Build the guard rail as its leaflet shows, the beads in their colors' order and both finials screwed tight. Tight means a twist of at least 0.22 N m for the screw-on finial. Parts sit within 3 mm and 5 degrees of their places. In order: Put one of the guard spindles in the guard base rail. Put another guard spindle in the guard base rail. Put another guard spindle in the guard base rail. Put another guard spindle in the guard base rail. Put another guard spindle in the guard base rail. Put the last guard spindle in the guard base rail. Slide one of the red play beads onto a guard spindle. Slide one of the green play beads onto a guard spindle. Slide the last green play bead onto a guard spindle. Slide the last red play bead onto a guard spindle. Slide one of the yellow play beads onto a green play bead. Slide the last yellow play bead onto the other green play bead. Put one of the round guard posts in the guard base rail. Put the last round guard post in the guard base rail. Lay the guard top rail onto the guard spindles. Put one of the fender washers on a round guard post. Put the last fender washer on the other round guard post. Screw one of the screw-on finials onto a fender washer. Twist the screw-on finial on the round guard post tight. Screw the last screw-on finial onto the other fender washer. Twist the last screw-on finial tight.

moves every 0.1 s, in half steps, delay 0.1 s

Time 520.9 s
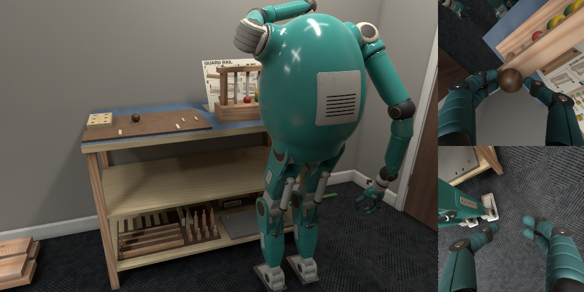C522 R671708556478595524598521507039t500471645i512528647m488528647e677579534 L611538651501600502401501510042t500531646i512471647m488471647e543494621

L498500501499390498500
L500500500499390498500e499490498
L502500499499390498500
L500500500498390501500
L500502500498390499500
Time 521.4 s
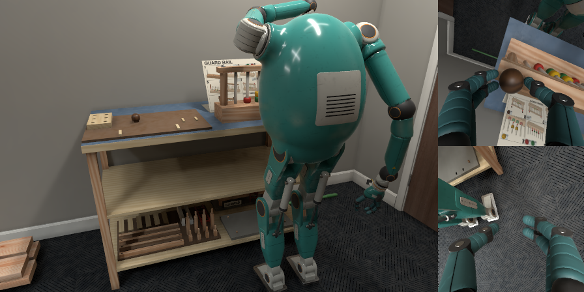C522 R671708556478595524598521507039t500471645i512528647m488528647e677579534 L610538651501600502432502427042t500531646i512471647m488471647e543492621

L500500500499390498500e498488499
L500500500499390498500
L500500500500390500500
L500500500498396501500t500495500i500504500m500505500
L500500500499432498500i500505500m500506500
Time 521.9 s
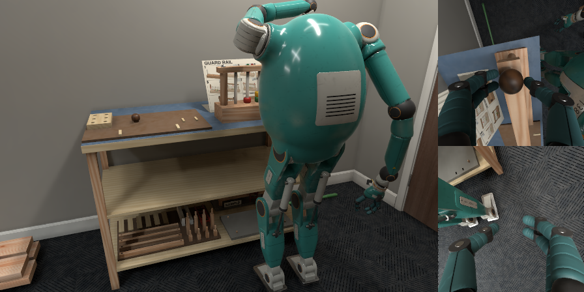C522 R671708556478595524598521507039t500471645i512528647m488528647e677579534 L610538651500600502526501403041t500530646i512472647m488472647e543490620

L500500500500470500500t500495500i500505500
Lt500501500i500505500m500501500
Lt500498499i500501500m500502499
Lt500485495i500509497m500512496
Lt500471489i500518494m500521493
L500500500500508500500t500464483i500526490m500528489
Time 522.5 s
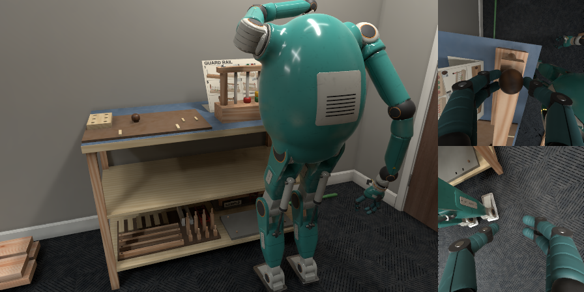C522 R671708556478595524598521507039t500471645i512528647m488528647e677579534 L610538651500600502538501408033t500526645i512477646m488476646e543490620

L500500500500548500500e498498501
L498500501500590500500i500526490m500528489
L499498502500610500500
L501498502500614500500
L501498502500614500500e502504499
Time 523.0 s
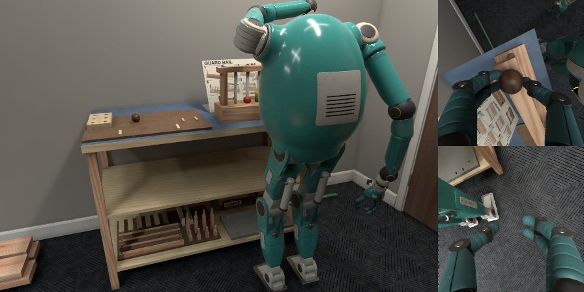C522 R671708556478595524598521507039t500471645i512528647m488528647e677579534 L610538651501600501464501407032t500525645i512477646m488476646e543492621

L501498502501616502500
L501498502501616502500
L501498502500616500500
L501498502500616500500e502504501
L501498502501616502500
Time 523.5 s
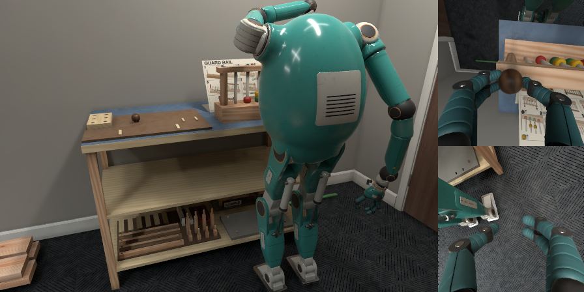C522 R671708556478595524598521507039t500471645i512528647m488528647e677579534 L610538651501600501401501488032t500525645i512477646m488476646e543494621

L502498501501616502500
L502498501501612502500
L502498501501598502500e502498499
L502498499500582500500
L502498499500560500500
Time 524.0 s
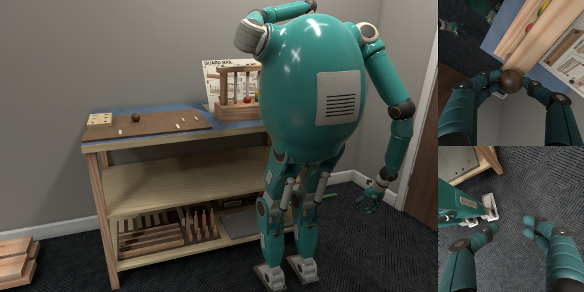C522 R671708556478595524598521507039t500471645i512528647m488528647e677579534 L610538651500600501432500574032t500525645i512477646m488476646e543495621

L502498499502544501500
L502498499502538501500
L502498499500536500500
L502498499500536500500
L502498499502534499500
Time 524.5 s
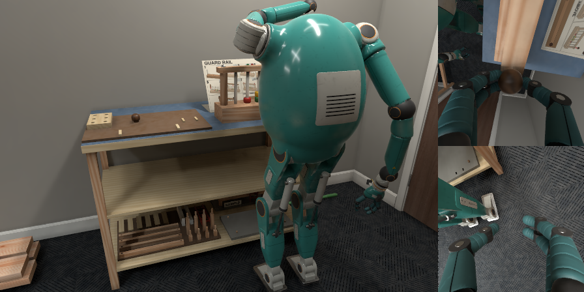C522 R671708556478595524598521507039t500471645i512528647m488528647e677579534 L610538652500600501464499593032t500525645i512477646m488476646e543496621

L502498499502526501500
L502498499501518502500
L502498499500514500500
L502498499502512499500
L502498499502512499500
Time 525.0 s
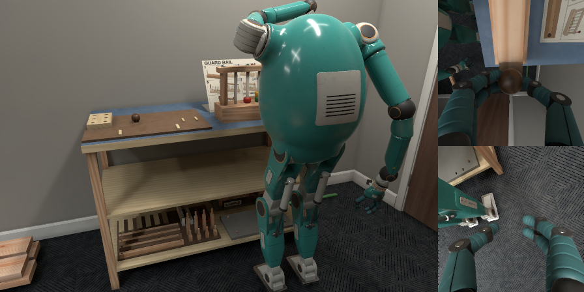C522 R671708556478595524598521507039t500471645i512528647m488528647e677579534 L610538652500600501481499598032t500525645i512477646m488476646e543496621

L502498499502512499500
L502498499500512500500
L502498499501512502500
L502498499502514501500
L502498499502514499500
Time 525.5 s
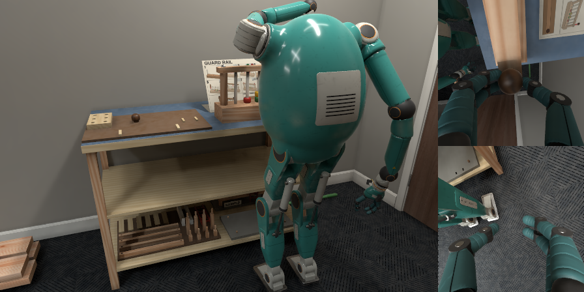C522 R671708556478595524598521507039t500471645i512528647m488528647e677579534 L610538652500600501492499600032t500525645i512477646m488476646e544496621

L502498499502512499500
L502498499502512499500
L502498499502514499500e499492498
L502498499500514500500
L502498499500514500500
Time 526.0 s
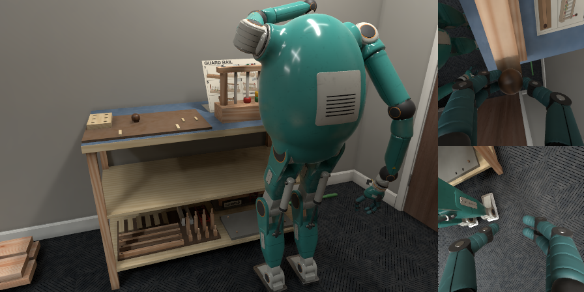C522 R671708556478595524598521507039t500471645i512528647m488528647e677579534 L610538652500600501501499600032t500525645i512477646m488476646e544495621

L502498499502512499500
R501500502 L500500500500496500500
hold
hold
hold
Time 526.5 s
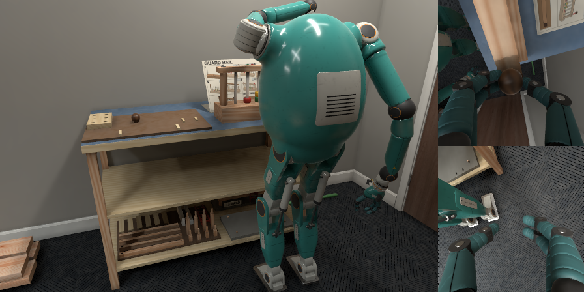C522 R671708556478595524598521507039t500471645i512528647m488528647e677579534 L610538652500600501502500600032t500525645i512477646m488476646e544496621

hold
L502500499502506499500
L500500500502512499500
L500500500500510500500
hold
hold
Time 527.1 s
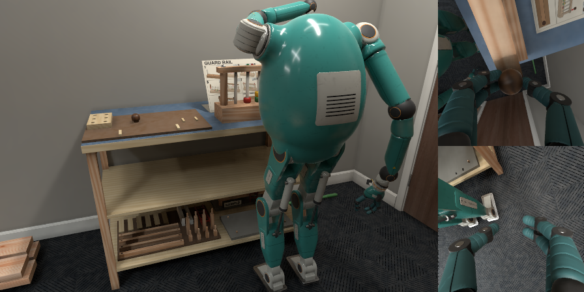C522 R671708556478595524598521507039t500471645i512528647m488528647e677579534 L610538652500600500507500600032t500525645i512477646m488476646e544496621

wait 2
Lt500482494i500514496m500514496
Lt500499500i500501500m500501500
Lt500501500i500499500m500499500
Lt500502500i500497500m500497500
Lt500503500i500497500m500497500
Lt500507500i500491500m500492500
Lt500509500m500492500
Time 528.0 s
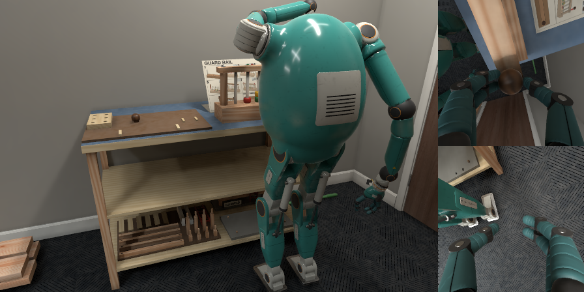C522 R671708556478595524598521507039t500471645i512528647m488528647e677579534 L610538652500600501508499600039t500529645i512473646m488472647e544496621

Lt500505500m500494500
hold
hold
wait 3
L500496500
L500484500
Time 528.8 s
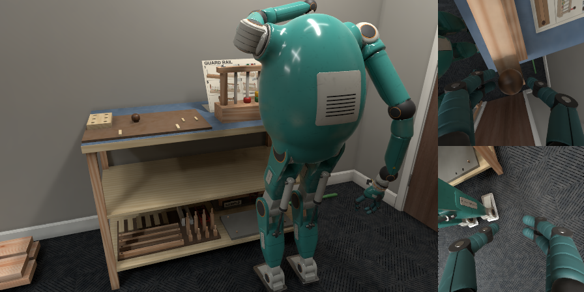C522 R671708556478595524598521507039t500471645i512528647m488528647e677579534 L610538652500600501508499600053t500535645i512466646m488466647e544496621

L500466500500498500500t500503500i500496500m500496500
L498444499500486500500e508460490
L491428496500468500500t500503500m500497500e500438484
L463428491501440502500e464430482
R499500498 L428442484500418500500e427438490
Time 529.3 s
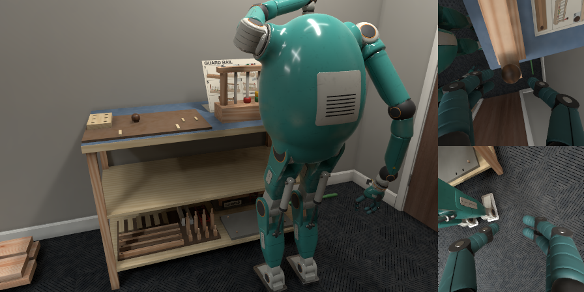C522 R671708557478594524598521507039t500471645i512528647m488528647e677579534 L609525651500600501490499600058t500538645i512463646m488463647e542483618

L397462477500418500500e391460495
L379480473500426500500e376480493
L375500472498438501500e373496488
L377504470498448501500e376500476
L375514471498454501500e378508468
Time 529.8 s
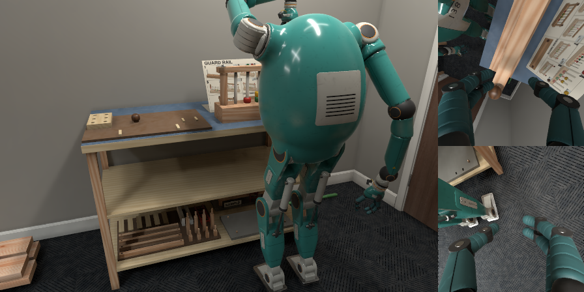C522 R671708556478595524598521507039t500471645i512528647m488528647e677579534 L579518644500600501430499571059t500538645i512462646m488463647e509478615

L377516472498458501500e384510458
L375520472498460501500e388514451
L377524472498462501500e392518443
L379524471499464502500e400518435
L379524471499462502500e409516427
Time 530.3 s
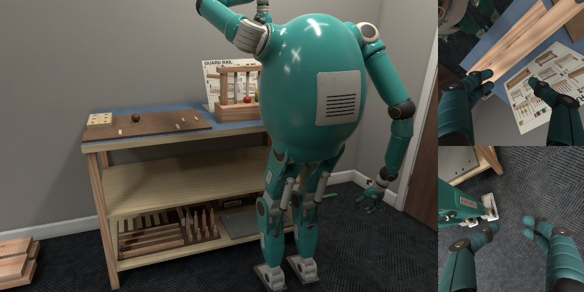C522 R671708556478595524598521507039t500471645i512528647m488528647e677579534 L542524636500600501407499536059t500538645i512462646m488463647e479482600

L377526472498456501500e414516417
L377528472498452501500
L379526473501450502500
L379526473501450502500
L379526473498450501500
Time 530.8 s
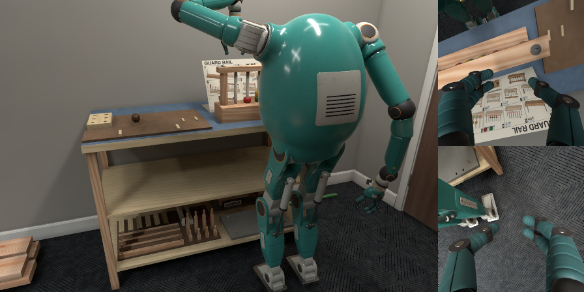C522 R671708556478595524598521507039t500471645i512528647m488528647e677579534 L512531629499600500400499497059t500538645i512462646m488463647e458487576

L379526471498450501500
L377526472501450502500e472504406
L379526471501450502500
L381524471500450500500
L377526472498452501500
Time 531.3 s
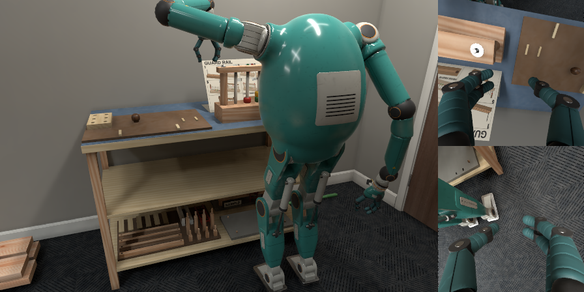C522 R671708556478595524598521507039t500471645i512528647m488528647e677579534 L480538622500600500412500452059t500538645i512462646m488463647e451489552

L378528474501456502500
L379530473501460502500
L379532471501460502500
L379536471501460502500
L383540472501456502500
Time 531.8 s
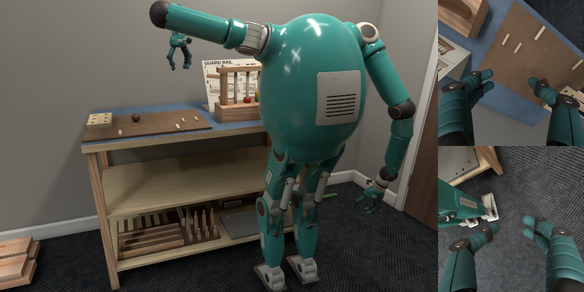C522 R671708556478595524598521507039t500471645i512528647m488528647e677579534 L446546614500600499439500421059t500538645i512462646m488463647e450491540

L384544474500454500500
L386550476500450500500
L390556475501446502500
L397566477499440502500
L404578479499434502500
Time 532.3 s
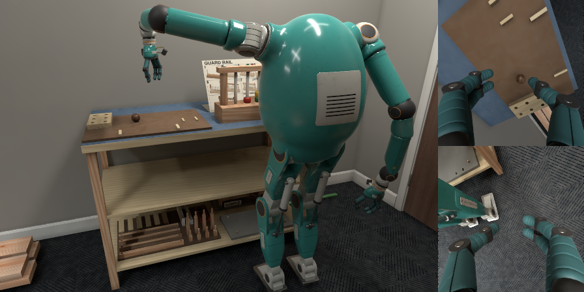C522 R671708556478595524598521507039t500471645i512528647m488528647e677579534 L412561606501600499487499401059t500538645i512462646m488463647e448497542

L417592484501426502500e494540539
L434600486501424502500e496542540
L459596492501432502500
L481584499501444502500
L494558502501466502500
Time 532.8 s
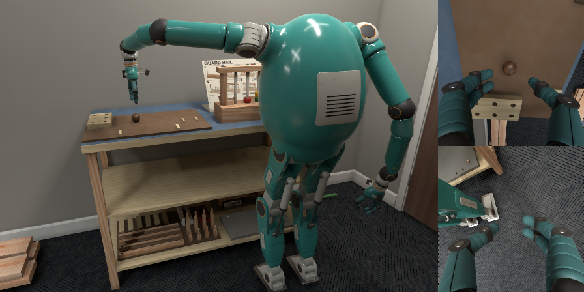C522 R671708556478595524598521507039t500471645i512528647m488528647e677579534 L397584603501600499544499410059t500538645i512462646m488463647e447509552

L501532502501488502500
L502514501
L502506501
hold
hold
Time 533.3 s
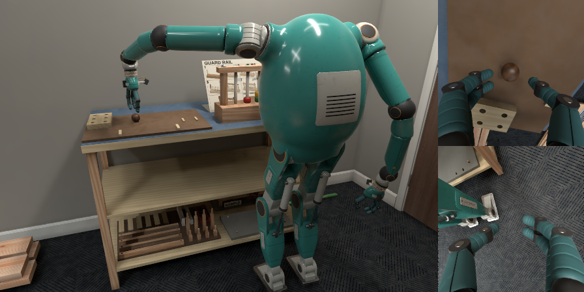C522 R671708556478595524598521507039t500471645i512528647m488528647e677579534 L397590603500600499553499415059t500538645i512462646m488463647e447511552

hold
L498514499502498499500
L498528499502498501500
L498542499
L500546500
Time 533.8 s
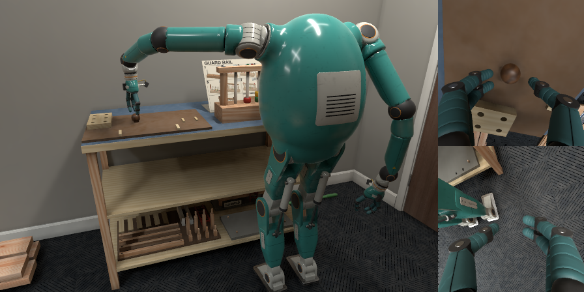C522 R671708556478595524598521507039t500471645i512528647m488528647e677579534 L397596603499600500554501416059t500538645i512462646m488463647e447513553

L500538500
L500522500
L500510500
L500502500
hold
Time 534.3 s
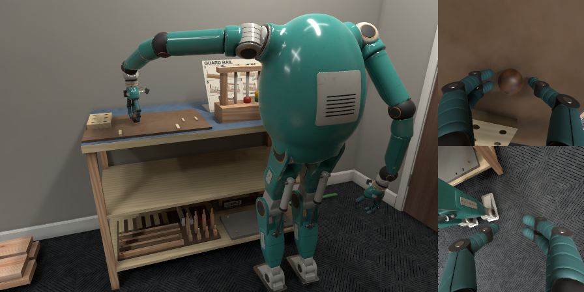C522 R671708556478595524598521507039t500471645i512528647m488528647e677579534 L397601603499600500554501416058t500538645i512463646m488463647e447517554

Lt500496500i500504500m500504500
Lt500495500i500505500m500505500
Lt500495500m500505500
Lt500495500i500505500m500505500
Lt500495500i500505500m500505500
Lt500495500i500505500m500505500
Lt500495500i500505500m500505500
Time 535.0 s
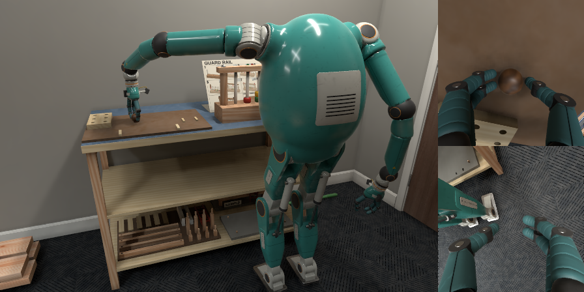C522 R671708556478595524598521507039t500471645i512528647m488528647e677579534 L397601603499600500554501416043t500530645i512470647m488470647e447517554

Lt500495500i500505500m500505500
Lt500495500i500505500m500505500
Lt500499500i500505500m500505500
Lt500497499i500502499m500503499
Lt500492497i500505498m500506498
Lt500486495i500508497m500508497
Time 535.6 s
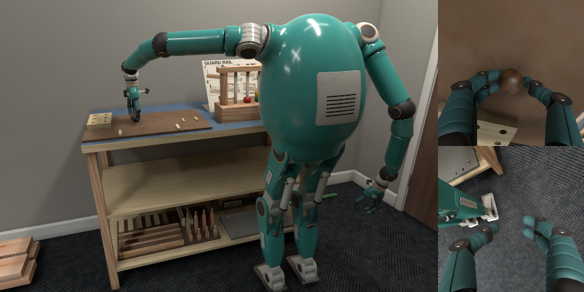C522 R671708556478595524598521507039t500471645i512528647m488528647e677579534 L397601603499600500554501416035t500527645i512474646m488475647e447517554

Lt500486496i500509498m500509498
Li500510498m500510498
hold
Lm500510497
hold
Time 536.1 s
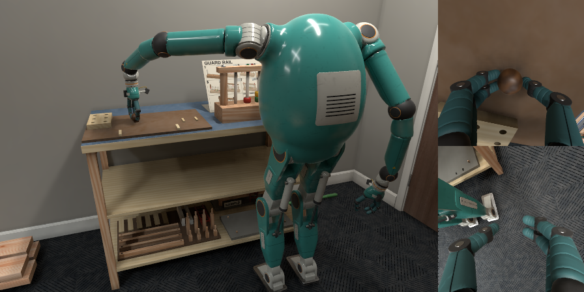C522 R671708556478595524598521507039t500471645i512528647m488528647e677579534 L397601603499600500554501416034t500526645i512474646m488475647e447517554

hold
L500488500500498500500
L502474499500494500500
L511460501500482500500
L526448504500466500500
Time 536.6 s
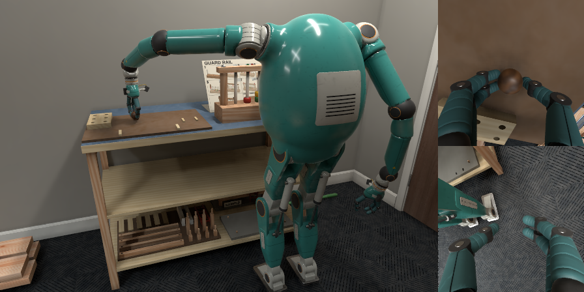C522 R671708556478595524598521507039t500471645i512528647m488528647e677579534 L398596603499600500559501419034t500526645i512474646m488475646e447513552

L551434507500456500500
L575424510499456498500
L592422511499460498500e507436455
L599424514500464500500
L603428515499468498500
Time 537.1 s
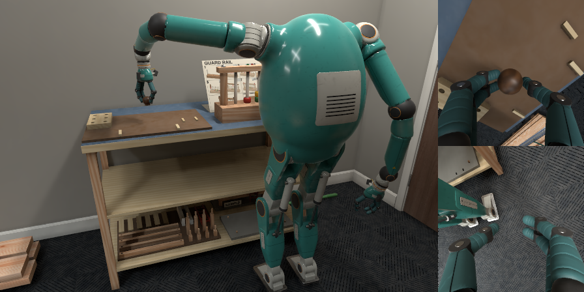C522 R671708556478595524598521507039t500471645i512528647m488528647e677579534 L418577606499600501585501447034t500526645i512474646m488475646e448498540

L605430514499470498500
L607432514499474498500
L607432516499476498500
L607436516499478498500
L607436516499478498500
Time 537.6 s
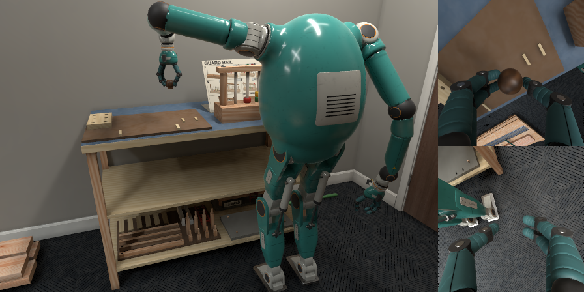C522 R671708556478595524598521507039t500471645i512528647m488528647e677579534 L447559609499600501595501469034t500526645i512474646m488475646e450492535

L607438516499478498500
L609438515499480498500
L609438515499478498500
L610438517499476498500e503486553
L610440517499474498500e507478560
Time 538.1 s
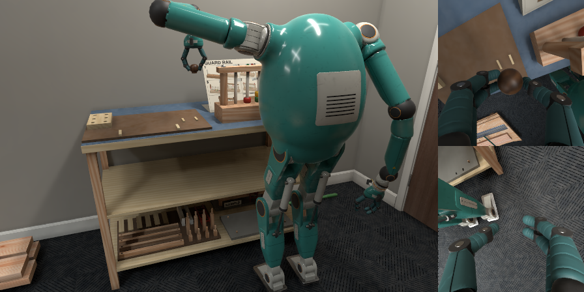C522 R671708556478595524598521507039t500471645i512528647m488528647e677579534 L476542613500600501599500489034t500526645i512474646m488475646e450489543

L609442515499470498500
L607446514499462498500
L603450515500456500500
L577470511500454500500
L547490506499458498500
